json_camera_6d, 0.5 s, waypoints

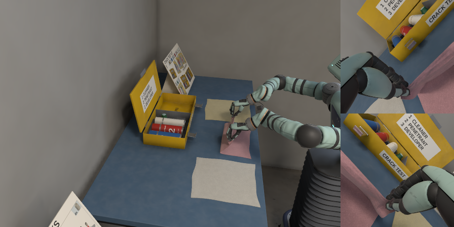R 352 9 1750, -28 81 51, -94 -33 2, 0, tips 12 33 105, 18 41 105, 3 39 105. L 299 123 1545, -28 81 51, 94 33 -2, 0, tips 14 -32 106, 18 -42 105, 4 -39 104. Base. Camera 946, 2 -87 -49
{"right": {"position": [0.352, 0.009, 1.750], "rotation": [-0.184, 0.477, -0.859, -0.943, -0.333, 0.017], "gripper": 0.000, "thumb": [0.012, 0.033, 0.105], "index": [0.018, 0.041, 0.105], "middle": [0.003, 0.039, 0.105]}, "left": {"position": [0.299, 0.123, 1.545], "rotation": [0.185, -0.476, 0.860, 0.943, 0.333, -0.019], "gripper": 0.000, "thumb": [0.014, -0.032, 0.106], "index": [0.018, -0.042, 0.105], "middle": [0.004, -0.039, 0.104]}, "base": [0.000, 0.000, 0.000]}

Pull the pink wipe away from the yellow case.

{"right": {"position": [0.388, 0.044, 1.758], "rotation": [-0.184, 0.482, -0.857, -0.922, -0.387, -0.019], "gripper": 0.000, "thumb": [0.017, 0.068, 0.086], "index": [0.015, 0.019, 0.093], "middle": [0.005, 0.028, 0.099]}, "left": {"position": [0.336, 0.158, 1.555], "rotation": [0.186, -0.476, 0.859, 0.919, 0.393, 0.019], "gripper": 0.000, "thumb": [0.017, -0.070, 0.086], "index": [0.015, -0.018, 0.092], "middle": [0.004, -0.031, 0.099]}, "base": [0.000, 0.000, 0.000]}
